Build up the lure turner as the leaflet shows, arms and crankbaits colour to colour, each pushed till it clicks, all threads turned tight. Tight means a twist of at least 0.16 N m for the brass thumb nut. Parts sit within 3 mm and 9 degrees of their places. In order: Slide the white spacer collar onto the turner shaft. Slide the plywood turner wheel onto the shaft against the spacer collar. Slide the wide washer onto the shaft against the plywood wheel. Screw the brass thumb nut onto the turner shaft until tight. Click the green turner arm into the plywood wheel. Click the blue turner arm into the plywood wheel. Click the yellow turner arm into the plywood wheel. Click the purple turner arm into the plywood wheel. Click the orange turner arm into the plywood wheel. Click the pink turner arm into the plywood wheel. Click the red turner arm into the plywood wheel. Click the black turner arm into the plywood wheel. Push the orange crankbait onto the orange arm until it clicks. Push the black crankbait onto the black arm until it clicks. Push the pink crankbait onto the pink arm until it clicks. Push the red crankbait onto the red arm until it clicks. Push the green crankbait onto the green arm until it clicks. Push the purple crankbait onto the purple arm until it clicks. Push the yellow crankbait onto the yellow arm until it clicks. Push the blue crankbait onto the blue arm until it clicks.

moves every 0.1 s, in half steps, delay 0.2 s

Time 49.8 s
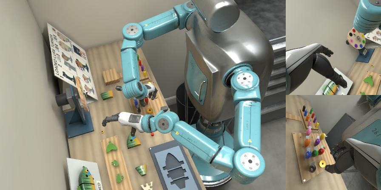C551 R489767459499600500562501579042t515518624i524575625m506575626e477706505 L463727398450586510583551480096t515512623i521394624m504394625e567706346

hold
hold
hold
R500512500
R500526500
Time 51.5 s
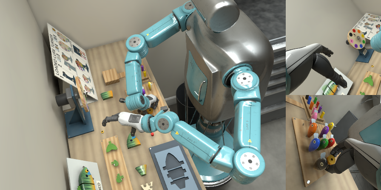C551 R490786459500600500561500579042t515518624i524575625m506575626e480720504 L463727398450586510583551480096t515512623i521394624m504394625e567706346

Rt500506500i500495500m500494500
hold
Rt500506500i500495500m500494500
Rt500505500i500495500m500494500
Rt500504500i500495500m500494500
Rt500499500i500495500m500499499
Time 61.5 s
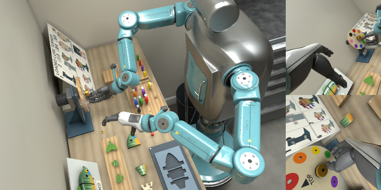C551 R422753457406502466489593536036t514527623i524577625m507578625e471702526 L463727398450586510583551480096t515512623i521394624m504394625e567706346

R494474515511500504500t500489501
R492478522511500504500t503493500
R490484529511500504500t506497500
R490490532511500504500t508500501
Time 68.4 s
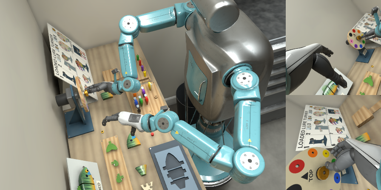C551 R419752464406502466475562574035t516528623i524577625m507578625e472706520 L463727398450586510583551480096t515512623i521394624m504394625e567707346

R501472492t499487501
R498470501t503489501
R496470514t506492501
R493474523t509496501
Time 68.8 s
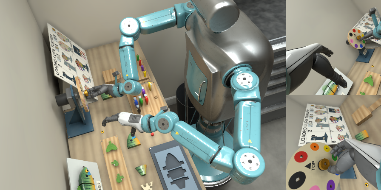C551 R420748460406502466474562575046t506516624i524577625m507578625e472703518 L463727398450586510583551480096t515512623i521394624m504394625e567707345

R500484526t510501501
R519496521t509505500
R531500503t505507500
R532498482t502508500
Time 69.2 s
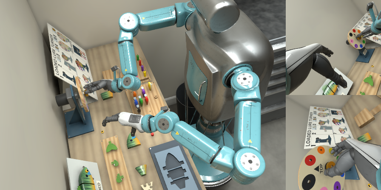C551 R420744464406502466474562574055t515507625i524577625m507578625e471701523 L463727398450586510583551480096t515512623i521394624m504394625e567707346

R519494469t499505500
R505496471t497503500
R492498481t497501500
R481500487
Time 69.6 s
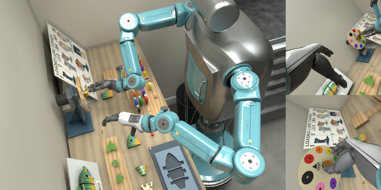C551 R425743460406502466474562574047t517515625i524577625m507578625e472701518 L463727398450586510583551480096t515512623i521394624m504394625e567707346

R481500492
R489500496
hold
hold
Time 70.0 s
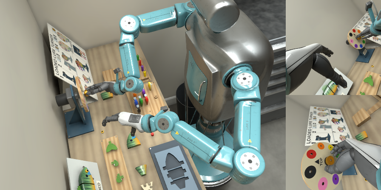C551 R422743458406502466475562574047t515516625i524577625m507578625e472701517 L463727398450586510583551480096t515512623i521394624m504394625e567707346

R497500500t500503500i500498500m500497500
R493500498t500505500i500496500m500495500
R493500498497500500500t500505500i500496500m500495500
R499500498489500496500t500505500i500496500m500495500
R500500500470500488500t500504500i500496500m500495500
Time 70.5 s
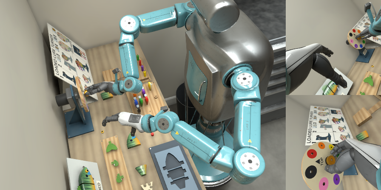C551 R421743457406502466474562574040t515519625i524575625m507574625e472701517 L463727398450586510583551480096t515512623i521394624m504394625e567707346

R500500500449500482500t500504500i500496500m500495500e491500543
R500500503438502478500t500505500i500496500m500495500
R501500502437502476500t500505500i500496500m500495500
R500500500437500476500t500500499i500496501m500499500
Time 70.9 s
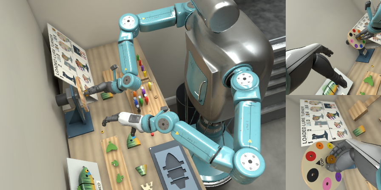C551 R421743457406502466481581556030t515524625i524570625m507568626e471702525 L463727398450586510583551480096t515512623i521394624m504394625e567707345

R500500500436500478500i500496500
R498498501436500478500t501503500i499500500m500498499
R500500500437500476500t501510499i499498499m499494498
R500498497438500478500t501515497i499495498m499491497
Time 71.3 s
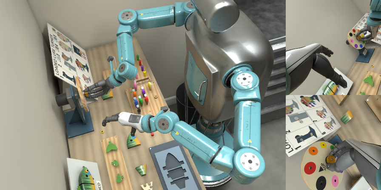C551 R421743458406502466497599513028t515524624i524566626m507568626e471707538 L463727398450586510583551480096t515512623i521394624m504394625e567707345

R502500499438502478500i499494498
R500500500437500479500t502514496i499493498m500490496
R500500500436500478500t504516496i499493498m500489496
R502498499436500478500t506518495i499492498
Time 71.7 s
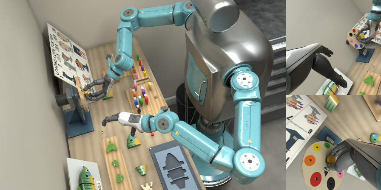C551 R421743458406502467513594468024t513527624i524566625m506567626e473714550 L463727398450586510583551480096t515512623i521394624m504394625e567707345

R502498499436500478500m499488496
R502498499436500478500t508518495
R500500500515500506500t509518495
hold
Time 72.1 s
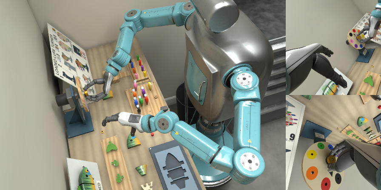C551 R421743458406502466526567431023t510528624i525565625m507567626e478724559 L463727398450586510583551480096t515512623i521394624m504394625e567707345

R502498499t510518495m499487495
hold
hold
Rt504512497i498494498m500492497
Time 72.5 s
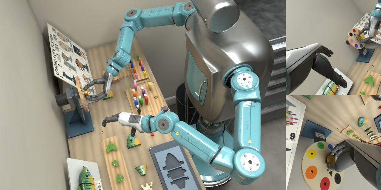C551 R421743458406502467523576440023t514528624i525566625m506567626e476719555 L463727398450586510583551480096t515512623i521394624m504394625e567707345

R501502502t501503500i500499500m500498500
R503502503t500499500i500501500m500501500
R504500502t500499500i500502500m500501500
R510500502t501498500i500502500m500502500
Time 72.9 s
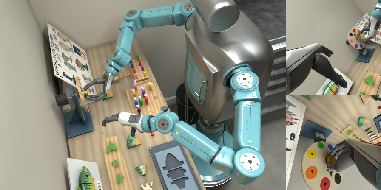C551 R421743458406502466523576440025t513526624i525566625m506567626e476719556 L463727398450586510583551480096t515512623i521394624m504394625e567707345

R517500505t501498500i500502500m500502500
R525500508t501493500i500506500m500507499
R529500510i499506500
R521500506i499505500m500504499
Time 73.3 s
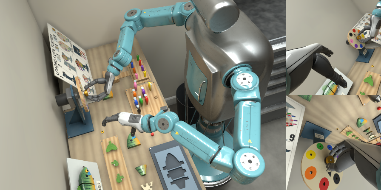C551 R423743458406502466523576439030t514524624i525569625m506570626e476720557 L463727398450586510583551480096t515512623i521394624m504394625e567707346

Rt501498500
R500500500
hold
hold
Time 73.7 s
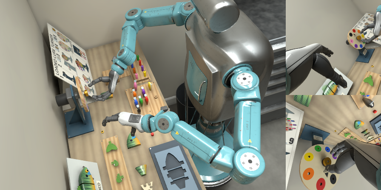C551 R427743459406502467523576439041t515519624i524575625m506575625e477720558 L463727398450586510583551480096t515512623i521394624m504394625e567707345

R477498493t500503500i500499500m500499500
R457498486507498502500t501508499i500496500m500496499
R466500486529498510500t500502500i500499500m500499500
R488500494552498520500t500508498i499496499m500496499
R499498498566498524500t499498500i499500500m500500501
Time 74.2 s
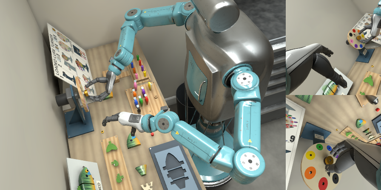C551 R421743458406502466522579443035t516523624i524573625m506573625e475717554 L463727398450586510583551480096t515512623i521394624m504394625e567707346

R500500500569500524500i500501500
R500500500569500524500t500495501i501501500
R500500500569500524500t500498501
R500500500566500524500
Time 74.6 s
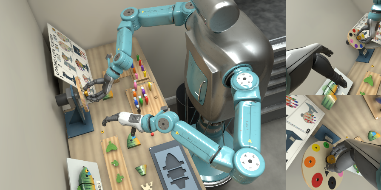C551 R421743457406502466507599485035t515522624i523572625m506573626e471709543 L463727398450586510583551480096t515512623i521394624m504394625e567707345

R500500500562500522500
R500500500540500514500
hold
R500500500503500500500
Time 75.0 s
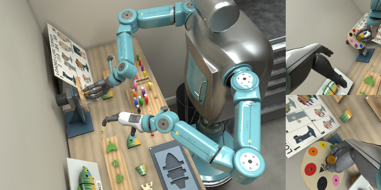C551 R421743457406502466491595530036t515521625i524572625m506573626e471704531 L463727398450586510583551480096t515512623i521394624m504394625e567707345

hold
hold
Rt500506500i500496501m500494500
hold
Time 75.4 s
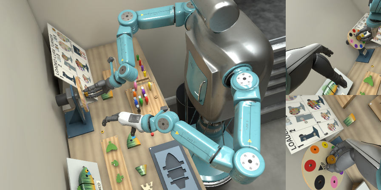C551 R421743457406502466490594533036t515521625i524572625m506573626e471704531 L463727398450586510583551480096t515512623i521394624m504394625e567707345

Rt500506499i500496500m500494499
Rt500501500i500493500m500494500
Rm500499500
Rt500503499i499499499m500498499
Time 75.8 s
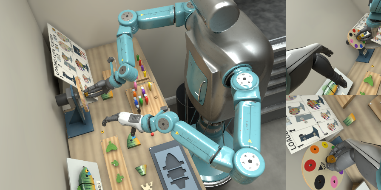C551 R421743457406502466490594533027t515525625i524567626m506567626e471704531 L463727398450586510583551480096t515512623i521394624m504394625e567707345

Rt501512497i499497498m500496497
Rt501515496i499495498m500493497
R501500502486500496500
R501500502463502486500
R501502502445502480500t502513497i499494499
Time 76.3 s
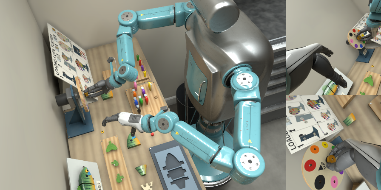C551 R421743457406502466491595530025t514527624i524566625m506567625e471704532 L463727398450586510583551480096t515512623i521394624m504394625e567707345

R502502499438500478500t504515496i498494498m500491497
R503502497438500478500t506517495i498493498m499490496
R502500499438500478500t506518495
R501500502438500478500t507518495
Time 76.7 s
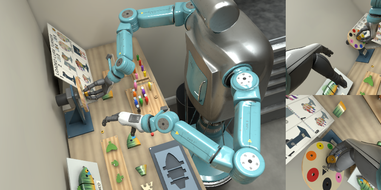C551 R421743457406502466506599489024t512527624i524565625m506566625e471710543 L463727398450586510583551480096t515512623i521394624m504394625e567707346

R502500499438500478500t509518495m500491497
R500500500507500502500
R498502504533500512500
Rt511518495i498491497
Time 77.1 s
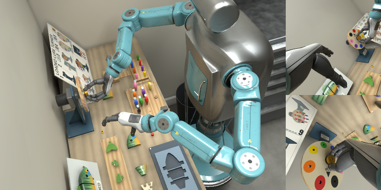C551 R421743457406502466516591462023t510528624i524566625m506565625e473715549 L463727398450586510583551480096t515512623i521394624m504394625e567707345

hold
hold
R498502507t506514496i499492498m500495498
R501502507t502505499i500497499m500498499
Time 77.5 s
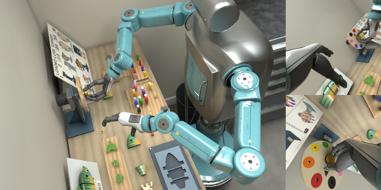C551 R421743457406502466513595470023t514528624i524567625m506565625e473713547 L463727398450586510583551480096t515512623i521394624m504394625e567707345

Rt500499500i500501500m500501500
R502502509t500499500m500501500
R508502509t501498500i499502500m500501500
R513502510t501498500i500502500m500501500
R523500510t501496500i500505500m500505499
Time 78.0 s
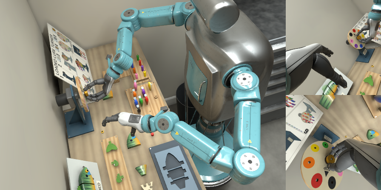C551 R421743457406502466513595470028t513525624i524568625m506568625e473713548 L463727398450586510583551480096t515512623i521394624m504394625e567707345

R529500510t501494500i500505500m500508499
R521500506t501495500i500504500m500506500
hold
Rt501499500i500501500
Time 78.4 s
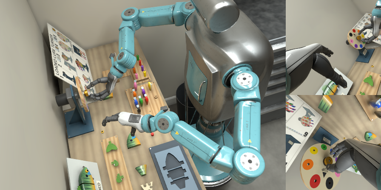C551 R426743460406502466513595471038t514521624i524573625m506574625e473714550 L463727398450586510583551480096t515512623i521394624m504394625e567707345

hold
hold
R478498492t500501500
R459498484504500502500t501506500i500497500m500498500
R466498486526500510500t500502500i500498500
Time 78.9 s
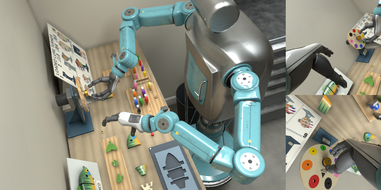C551 R426743459406502466513595471041t515519624i524575625m506575625e473713549 L463727398450586510583551480096t515512623i521394624m504394625e567707346

R488500494552498520500t500504500i500498500
R500498500566498524500t501510498i499495499m500495499
R500500500569500524500t500499500i500500501m500499500
R500500500569500524500i500501500
